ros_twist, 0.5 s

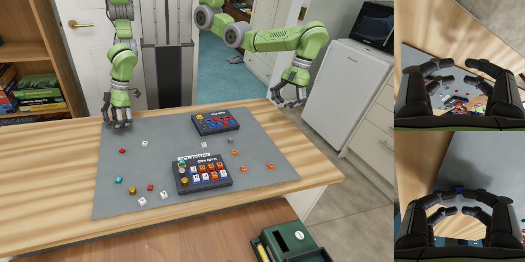R 410 -250 22, 18 -25 -95, 81 59 0, 9, tips 18 -12 131, 18 13 131, -18 11 131, -18 -12 131. L 470 385 96, 13 -20 -97, 84 54 0, 17, tips 18 16 131, 18 -17 131, -18 -17 131, -18 17 131. Base. Camera 1118 -107 546, -76 18 -63, 20 98 4

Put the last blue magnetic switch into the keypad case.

right_twist: {linear: {x: 0.000, y: 0.000, z: 0.000}, angular: {x: 0.00, y: 0.00, z: 0.00}}
right_gripper: {position: 0.000}
right_thumb: {thumb_x: 0.000, thumb_y: 0.005, thumb_z: -0.003}
right_index: {index_x: 0.000, index_y: -0.007, index_z: -0.006}
right_middle: {middle_x: 0.000, middle_y: -0.013, middle_z: -0.006}
right_ring: {ring_x: 0.000, ring_y: 0.013, ring_z: -0.006}
left_twist: {linear: {x: 0.000, y: 0.000, z: 0.000}, angular: {x: 0.00, y: 0.00, z: 0.00}}
left_gripper: {position: 0.017}
left_thumb: {thumb_x: 0.000, thumb_y: 0.000, thumb_z: 0.000}
left_index: {index_x: 0.000, index_y: 0.000, index_z: 0.000}
left_middle: {middle_x: 0.000, middle_y: 0.000, middle_z: 0.000}
left_ring: {ring_x: 0.000, ring_y: 0.000, ring_z: 0.000}
cmd_vel: {linear: {x: 0.000, y: 0.000}, angular: {z: 0.000}}
